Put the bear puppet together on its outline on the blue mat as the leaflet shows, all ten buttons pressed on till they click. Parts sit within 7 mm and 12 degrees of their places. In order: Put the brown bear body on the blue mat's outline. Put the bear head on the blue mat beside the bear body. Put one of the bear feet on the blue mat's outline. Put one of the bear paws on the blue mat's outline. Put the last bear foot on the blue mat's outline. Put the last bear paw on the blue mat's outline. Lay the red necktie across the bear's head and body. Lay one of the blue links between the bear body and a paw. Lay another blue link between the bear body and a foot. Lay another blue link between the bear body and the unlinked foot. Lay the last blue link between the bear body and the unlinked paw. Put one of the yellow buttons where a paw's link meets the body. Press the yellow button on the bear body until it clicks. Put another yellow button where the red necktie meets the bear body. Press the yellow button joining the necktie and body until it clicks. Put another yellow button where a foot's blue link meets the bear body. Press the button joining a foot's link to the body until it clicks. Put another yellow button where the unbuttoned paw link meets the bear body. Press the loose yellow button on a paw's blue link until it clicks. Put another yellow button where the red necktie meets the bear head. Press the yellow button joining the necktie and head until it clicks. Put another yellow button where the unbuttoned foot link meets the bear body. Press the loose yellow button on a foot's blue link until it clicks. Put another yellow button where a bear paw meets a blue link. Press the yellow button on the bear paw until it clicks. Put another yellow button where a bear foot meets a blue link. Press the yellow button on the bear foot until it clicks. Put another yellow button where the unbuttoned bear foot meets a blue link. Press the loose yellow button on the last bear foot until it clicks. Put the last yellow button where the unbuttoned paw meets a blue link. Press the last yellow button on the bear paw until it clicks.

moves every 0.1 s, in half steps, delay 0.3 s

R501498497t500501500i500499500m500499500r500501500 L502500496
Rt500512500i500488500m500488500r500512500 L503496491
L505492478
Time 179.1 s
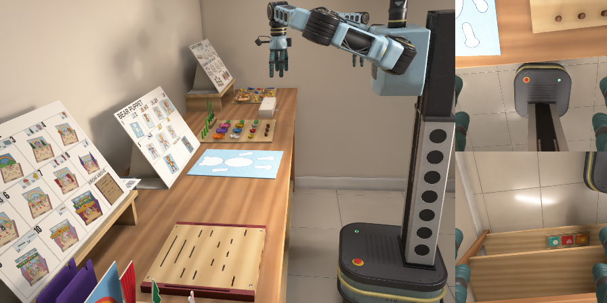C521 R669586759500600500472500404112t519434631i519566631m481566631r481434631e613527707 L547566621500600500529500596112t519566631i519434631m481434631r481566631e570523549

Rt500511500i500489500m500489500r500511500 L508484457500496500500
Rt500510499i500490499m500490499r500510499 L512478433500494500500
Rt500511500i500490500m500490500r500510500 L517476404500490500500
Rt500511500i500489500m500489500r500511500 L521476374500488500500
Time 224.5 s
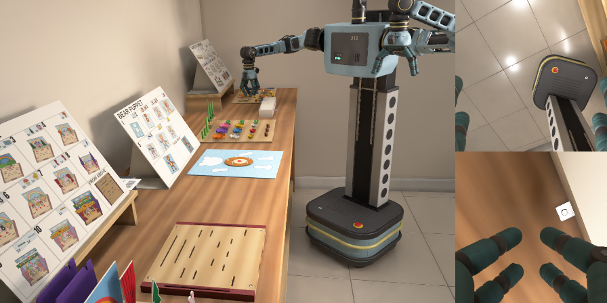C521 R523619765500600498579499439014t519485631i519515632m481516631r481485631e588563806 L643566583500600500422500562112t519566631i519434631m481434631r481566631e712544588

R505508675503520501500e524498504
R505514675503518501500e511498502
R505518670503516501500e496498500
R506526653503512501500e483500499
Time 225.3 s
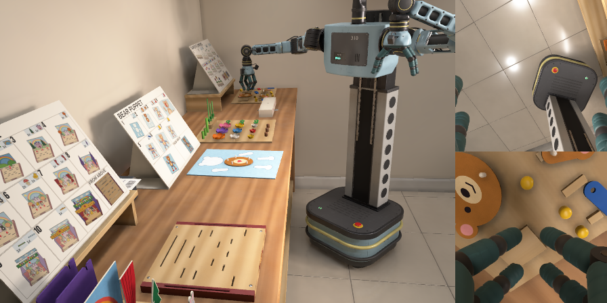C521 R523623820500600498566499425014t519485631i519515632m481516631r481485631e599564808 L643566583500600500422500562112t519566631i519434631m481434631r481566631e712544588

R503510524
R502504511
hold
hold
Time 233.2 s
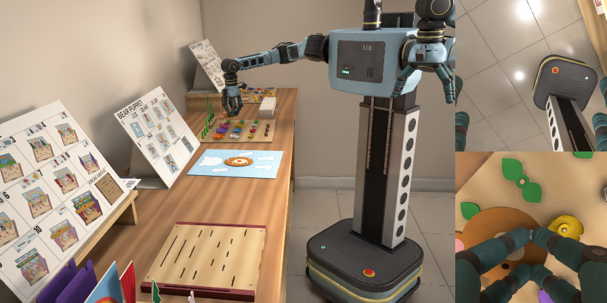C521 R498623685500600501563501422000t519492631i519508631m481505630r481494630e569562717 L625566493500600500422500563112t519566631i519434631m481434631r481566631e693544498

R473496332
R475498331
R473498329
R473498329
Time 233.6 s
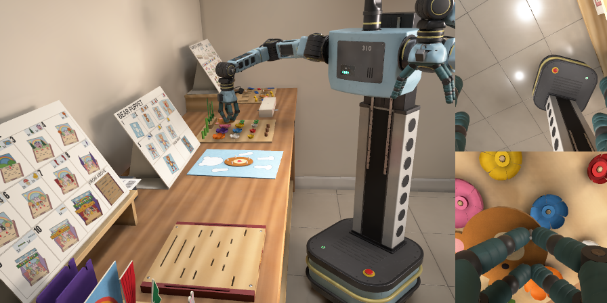C521 R493623658501600501563501422000t519492631i519508631m481505630r481494630e552556709 L625566493500600500422500563112t519566631i519434631m481434631r481566631e693544497

R472498330
R472498330497500502500
R472498330
R473498329
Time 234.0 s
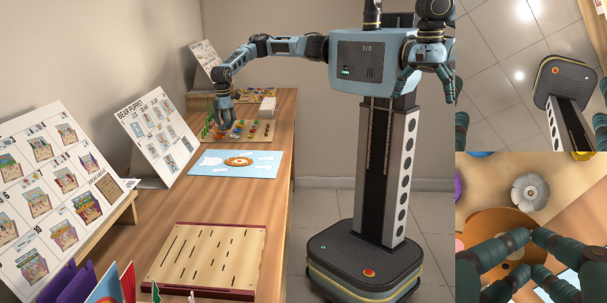C521 R489623631501600501563500422000t519492631i519508631m481505630r481494630e534548692 L625566493500600500422500563112t519566631i519434631m481434631r481566631e693544498

R473498329
R474500334
R478512359
R485524391
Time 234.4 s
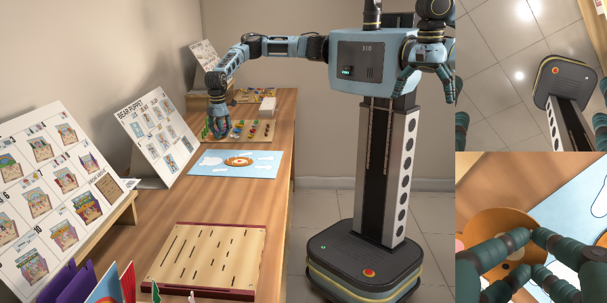C521 R484623604501600501563500422000t519492631i519508631m481505630r481494630e524545669 L625566493500600500422500563112t519566631i519434631m481434631r481566631e693544498

R492534432
R493536464
R497528485
R497516495
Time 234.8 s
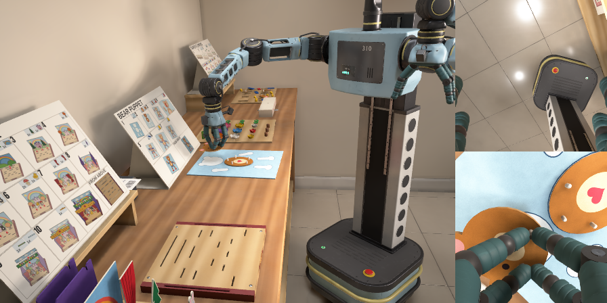C521 R481625582501600501563500422000t519492631i519508631m481505630r481494630e522548645 L625566493500600500422500563112t519566631i519434631m481434631r481566631e694544498

hold
hold
R501500502
hold
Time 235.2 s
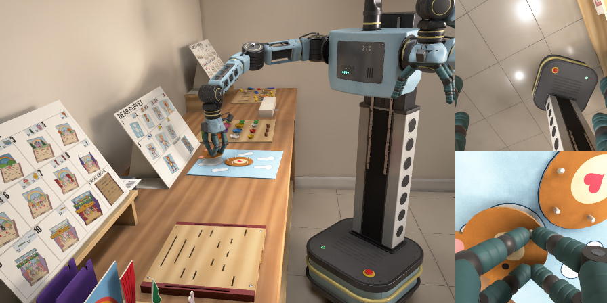C521 R480630579501600500563500422000t519492631i519508631m481505630r481494630e523552639 L625566493500600500422500563112t519566631i519434631m481434631r481566631e694545498

hold
R502512499500502500500
R501524497
R502530496
R502530499
R502522499
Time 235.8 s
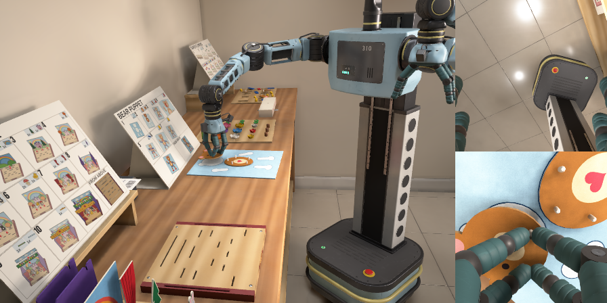C521 R480630579500600500563500422000t519492631i519508631m481505630r481494630e523552639 L625566493500600500422500563112t519566631i519434631m481434631r481566631e694545498

R501516502499500503500
hold
hold
hold
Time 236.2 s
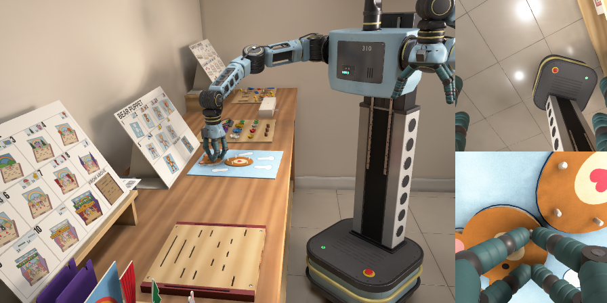C521 R480635578500600500562500422000t519492631i519508631m481505630r481494630e524555637 L625566493500600500422500563112t519566631i519434631m481434631r481566631e694545498

hold
Rt500503499i500495498m500496498r500504498
Rt500499500i500501500m500499500r500499500
Rt500498500i500502500m500502500r500498500
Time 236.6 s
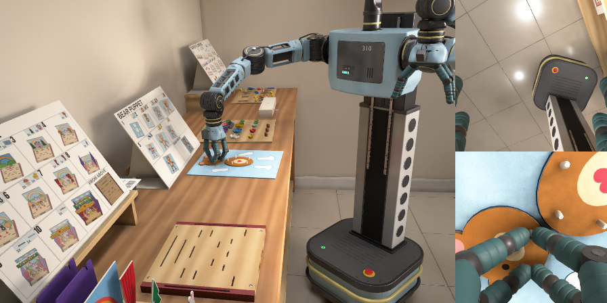C521 R480636578499600500562500422000t519492631i519508631m481505630r481494630e524556637 L625566493500600500422500563112t519566631i519434631m481434631r481566631e694545498

Rt500496500i500504500m500504500r500496500
Rt500494500i500506500m500508500r500495500
Rt500495500r500495500
Rt500497500i500503500r500496501
Rr500497501
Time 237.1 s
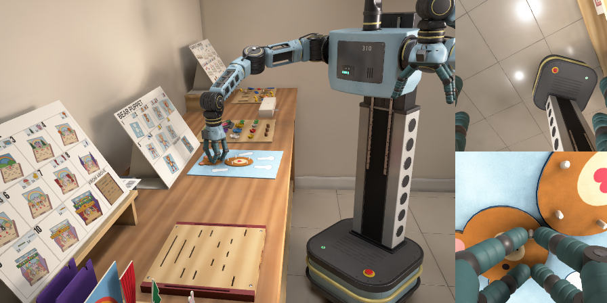C521 R480636578499600500562500422005t519489631i519510631m481507631r481491630e524555637 L625566493500600500422500563112t519566631i519434631m481434631r481566631e694545498

hold
Rm500501500
Rr500499500
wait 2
R501494502
R501488502
R501474502
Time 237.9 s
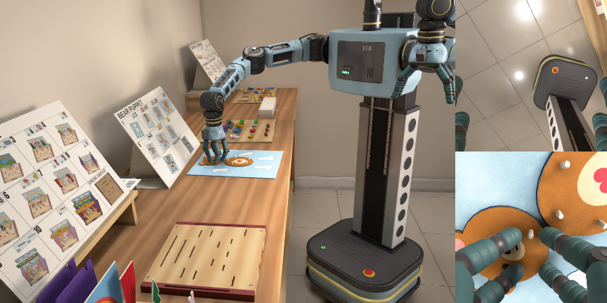C521 R480636578499600500562500422014t519485631i519515631m481515631r481485631e524555637 L625566493500600500422500563112t519566631i519434631m481434631r481566631e694545498

R502460503
R502446503
R502438503
R501448502
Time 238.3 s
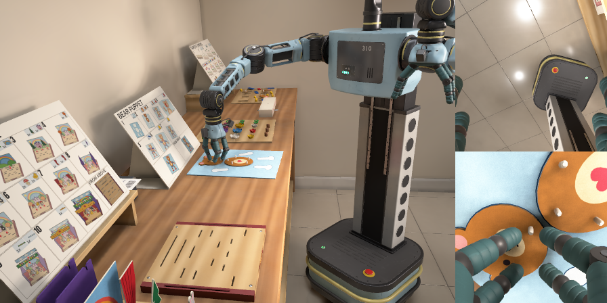C521 R480634578499600500562500422014t519485631i519515631m481515631r481485631e523555637 L625566493500600500422500563112t519566631i519434631m481434631r481566631e694545498

R501462502
R501478502
hold
hold
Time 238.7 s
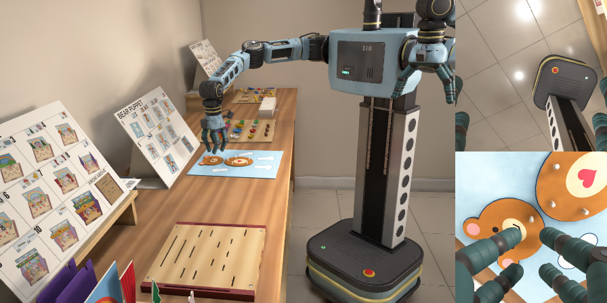C521 R480625578499600500562500422014t519485631i519515631m481515631r481485631e523550639 L625566493500600500422500563112t519566631i519434631m481434631r481566631e694545498

hold
hold
B498499500
R501500502 B494494500
B487488500
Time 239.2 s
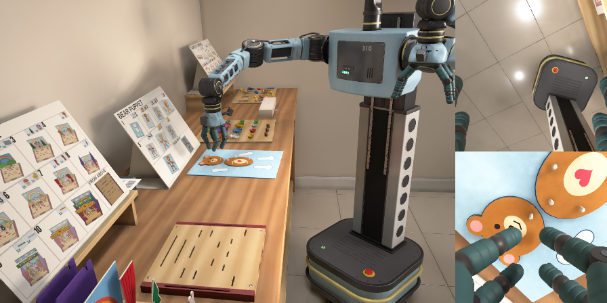C521 R480623578499600500562500422014t519485631i519515631m481515631r481485631e523549640 L625566493500600500422500563112t519566631i519434631m481434631r481566631e694545498

B480482500
B473476500
B467470500
B462465500
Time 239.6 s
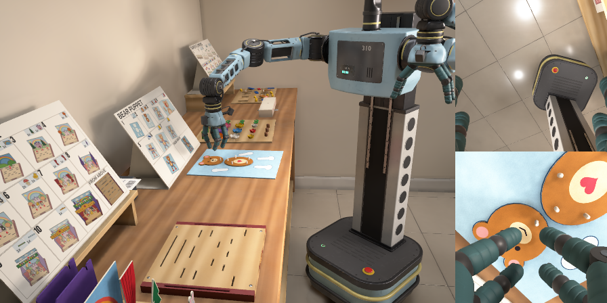C521 R481624582499600500562501422014t519485631i519515631m481515631r481485631e523549643 L626566497500600500422500563112t519566631i519434631m481434631r481566631e694545501

B458461500
B454458500
B451455500
B449453500
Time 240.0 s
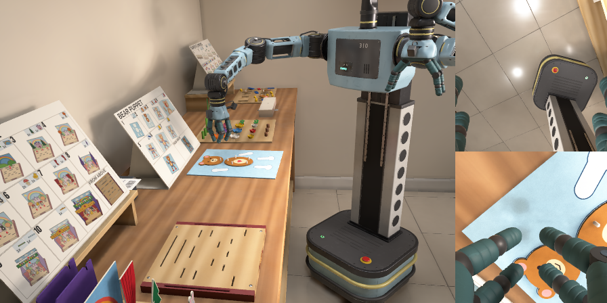C521 R485623602499600500562501422014t519485631i519515631m481515631r481485631e527549661 L630566517500600500422500563112t519566631i519434631m481434631r481566631e698545519

B448452500
B447452500
B448453500
B450455500
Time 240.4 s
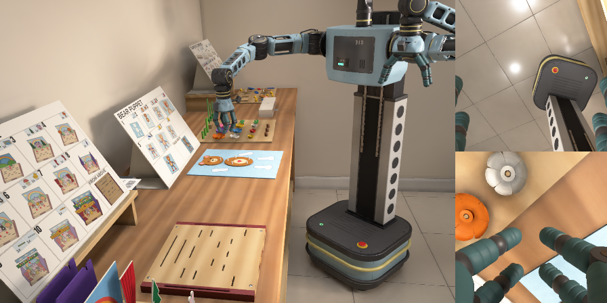C521 R490623630499600500562500422014t519485631i519515631m481515631r481485631e532549688 L635566546500600500422500563112t519566631i519434631m481434631r481566631e703545546

B453457499
B457460499
B462465500
B467470501
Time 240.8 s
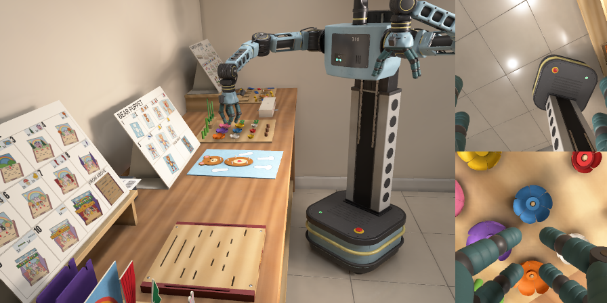C521 R496623660499600500562500422014t519485631i519515631m481515631r481485631e537549717 L640566575500600500422500563112t519566631i519434631m481434631r481566631e708545576

B472475500
B479480500
B486487500
B493493500
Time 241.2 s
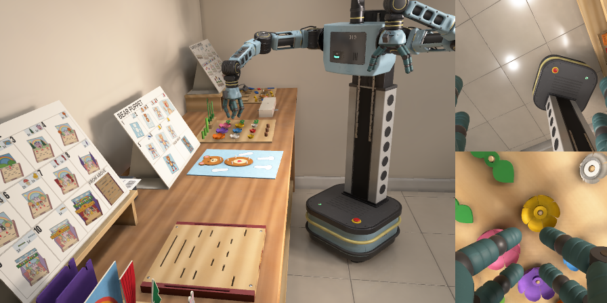C521 R499624681499600500562500422014t519485631i519515631m481515631r481485631e542549740 L644566596500600500422500563112t519566631i519434631m481434631r481566631e712544598

hold
hold
hold
hold
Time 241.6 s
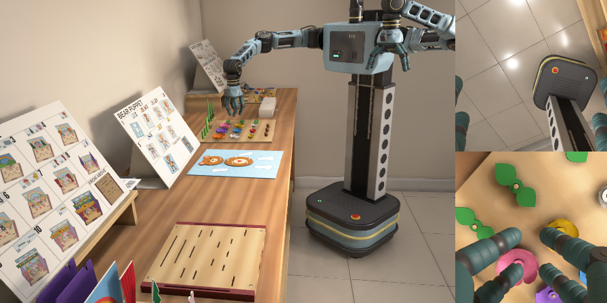C521 R500624688499600500562500422014t519485631i519515631m481515631r481485631e543549748 L645566603500600500422500563112t519566631i519434631m481434631r481566631e714544607

hold
hold
hold
hold
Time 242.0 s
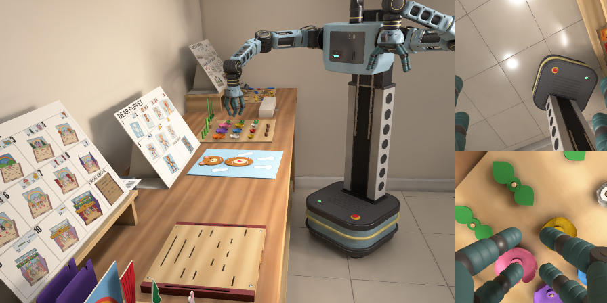C521 R501624687499600500562500422014t519485631i519515631m481515631r481485631e543549749 L645566602500600500422500563112t519566631i519434631m481434631r481566631e714545607

hold
hold
R503494515
R505492530500498500500
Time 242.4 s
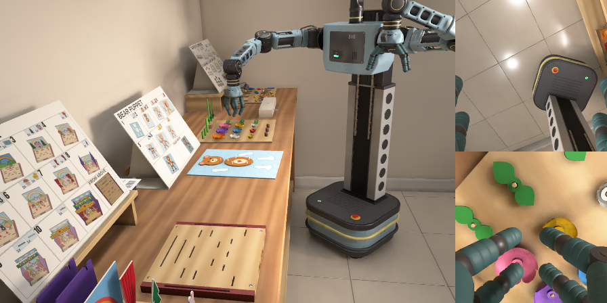C521 R500624687499600500562500422014t519485631i519515631m481515631r481485631e543549749 L645566602500600500422500563112t519566631i519434631m481434631r481566631e714545607

R511486557501490502500
R515484586503478501500
R519482618504460502500
R524484644506442501500
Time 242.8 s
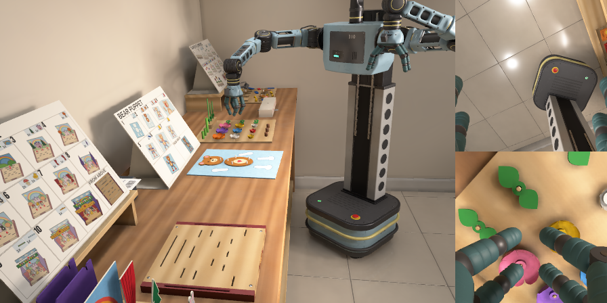C521 R501623690499600500563501422014t519485631i519515631m481515631r481485631e543549751 L645566602500600500422500563112t519566631i519434631m481434631r481566631e714545607

R527486661507430503500
R529488667507424503500
R528490670505420504500
R530492669505420504500
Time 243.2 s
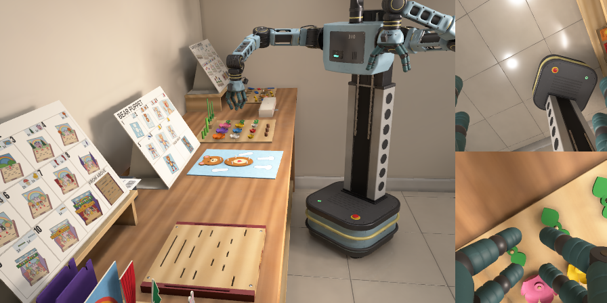C521 R503620708497600501579503438014t519485631i519515631m481515631r481485631e543545768 L645566602500600500422500563112t519566631i519434631m481434631r481566631e714545607

R531494670505420504500
R531496670505420504500
R529496671503420505500
R529498671503418505500
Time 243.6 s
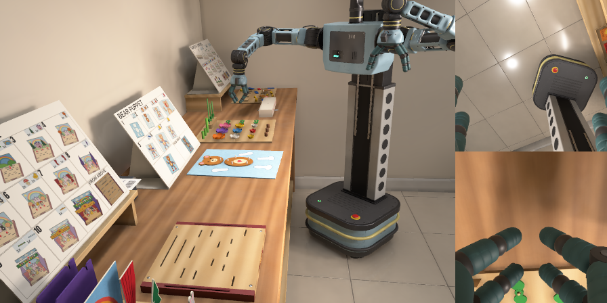C521 R507619735493600501597507477014t519485631i519515631m481515631r481485631e550546794 L645566603500600500422500563112t519566631i519434631m481434631r481566631e714545607

R528498670502418506500e631554589
R529500671502420506500e631554570
R529502671502420506500e628546555
R529504671500420507500e619536540
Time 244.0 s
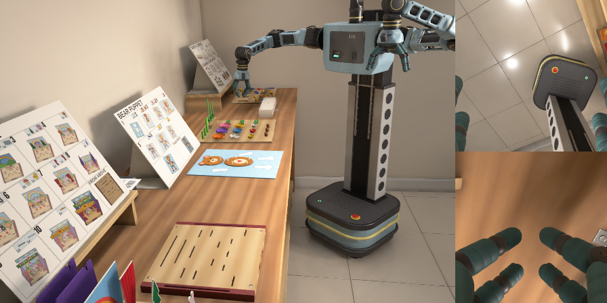C521 R511618762489599498597511522014t519485631i519515631m481515631r481485631e568553815 L645566603500600500422500563112t519566631i519434631m481434631r481566631e714544607

R530504673500420507500e603528527
R528504672499420506500e587522518
R529504671499420506500e566514510
R528506672497420507500e547508506
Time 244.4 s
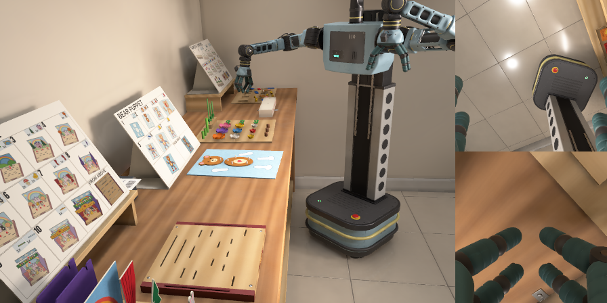C521 R515618789488599492578515561014t519485631i519515631m481515631r481485631e589561826 L645566603500600500422500563112t519566631i519434631m481434631r481566631e714544607

R528506672496420505500e518502503
R528508672496420505500e496498500
R528512670496422505500e473492498
R527516664496428505500e449492495
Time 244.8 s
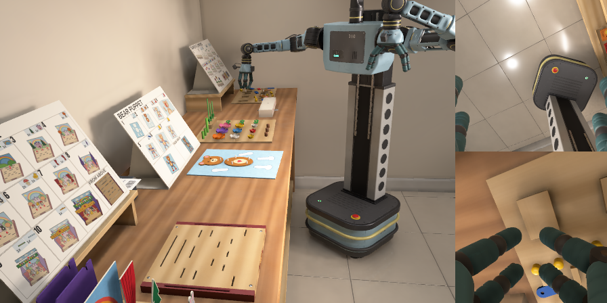C521 R519619817489598485543518588014t519485631i519515631m481515631r481485631e601564828 L645566603500600500422500563112t519566631i519434631m481434631r481566631e714544607

R523524647497444502500
R521530625498462501500
R516530595
R512524566501490502500
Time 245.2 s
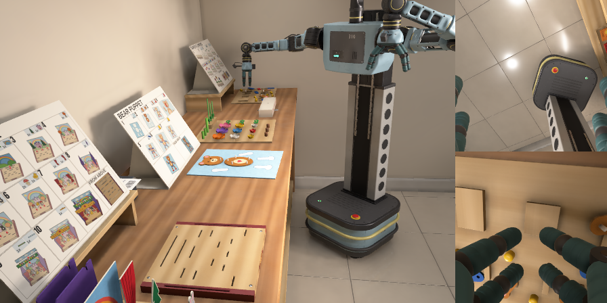C521 R523621843495597478503522597014t519485631i519515631m481515631r481485631e598563828 L645566603500600500422500563112t519566631i519434631m481434631r481566631e714544607

R507514541
R505506523
R503502512
hold
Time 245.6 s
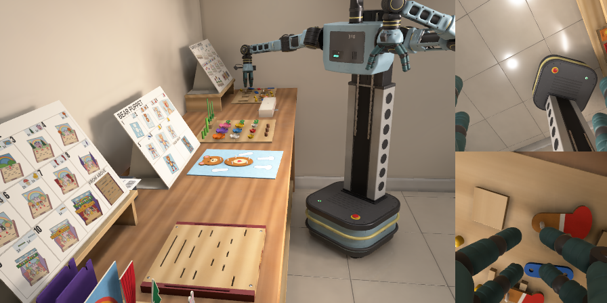C521 R525626858497597475490524597014t519485631i519515631m481515631r481485631e587562825 L645566603500600500422500563112t519566631i519434631m481434631r481566631e714544607

hold
hold
hold
R501510497501504502500
R498520494499508503500
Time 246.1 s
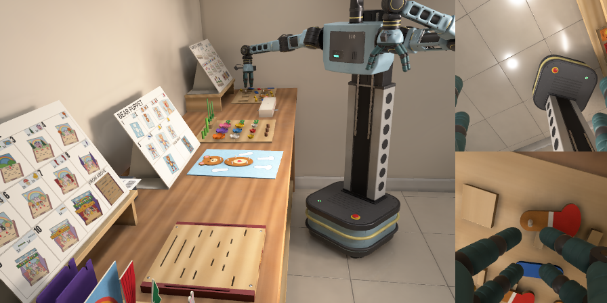C521 R526627860497597476490523597014t519485631i519515631m481515631r481485631e584562824 L645566603500600500422500563112t519566631i519434631m481434631r481566631e714544607

R499528491499508503500
R499528491499506503500
R500522493
R501516494501502502500
hold
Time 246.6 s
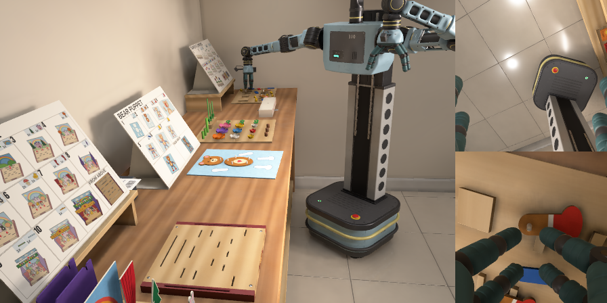C521 R525630860496597476492523597014t519485631i519515631m481515631r481485631e585563824 L645566603500600500422500563112t519566631i519434631m481434631r481566631e714544607

hold
R502500499
hold
hold
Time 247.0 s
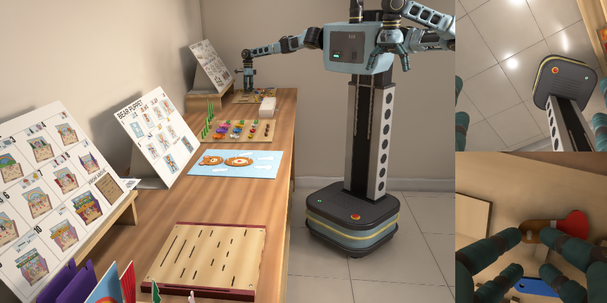C521 R525633859495597477494523597014t519485631i519515631m481515631r481485631e586564824 L645566603500600500422500563112t519566631i519434631m481434631r481566631e714544607

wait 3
R502498499
hold
hold
Rt500505500i500494500m500496500r500505500
hold
Rt500505500i500494500m500496500r500505500
Rt500505500i500494500m500496500r500505500
Rt500505500i500494500m500496500r500505500
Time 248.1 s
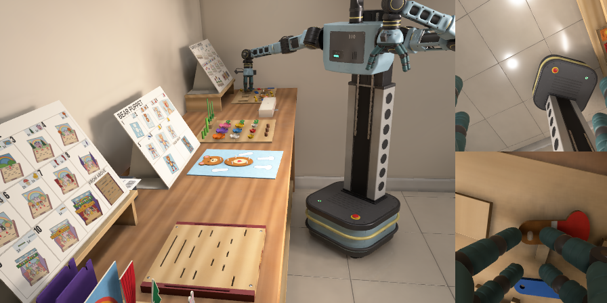C521 R525633859495597477494523597013t519485631i519514631m481514631r481486631e586564824 L645566603500600500422500563112t519566631i519434631m481434631r481566631e714544607

Rt500501500i500499500m500496501r500505500
Ri500499499m500496500r500504500
Rt500503499i500495498m500499500r500502499
Rt500507497i500490496m500495497r500506497
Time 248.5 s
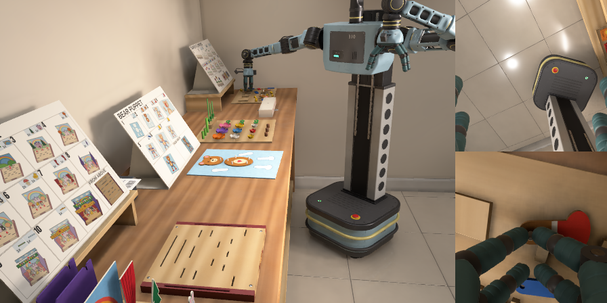C521 R525633859495597477494523597002t519491632i519509632m481509631r481492631e586564824 L645566603500600500422500563112t519566631i519434631m481434631r481566631e714544607

Rt500509496i500486494m500491495r500510495
hold
R502494499t500507498i500489496m500493497r500507497
R502490499t500504499i500492497m500497499r500504498
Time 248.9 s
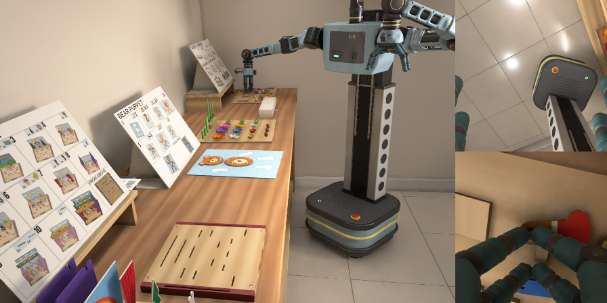C521 R525633859495597477494523597001t519491632i519508632m481508631r481494631e586564824 L645566603500600500422500563112t519566631i519434631m481434631r481566631e714544607

R503482501i500493497
R503474501
R502468499r500504498
R502470499
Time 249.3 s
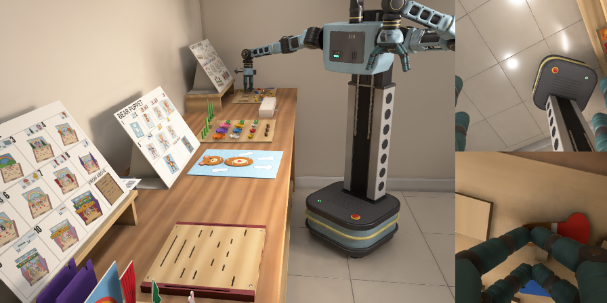C521 R525633859494597477494523597000t519492631i519507632m481507631r481495631e587564824 L645566603500600500422500563112t519566631i519434631m481434631r481566631e714544607

R502478499
Rt500503499m500496498
Rt500504498i500493497m500495498r500505498
Rt500505498i500492497m500494497r500506497
